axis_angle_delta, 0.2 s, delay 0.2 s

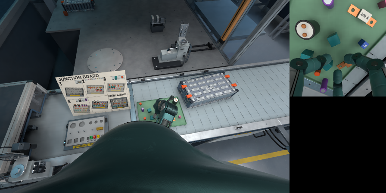R 387 -127 79, -1 1 -100, -99 -15 1, 29, tips 0 -23 153, 20 11 153, -20 12 153. Base. Camera 96 -5 843, 50 -4 -87, -8 -100 0

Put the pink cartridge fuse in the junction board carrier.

position: 0.0 -9.9 0.3; rotation: -0.02 -0.02 -1.00 17.2; gripper: 2.9; index: 0.0 0.0 0.0; middle: 0.0 0.0 0.0
base: 0.0 0.0 0.0
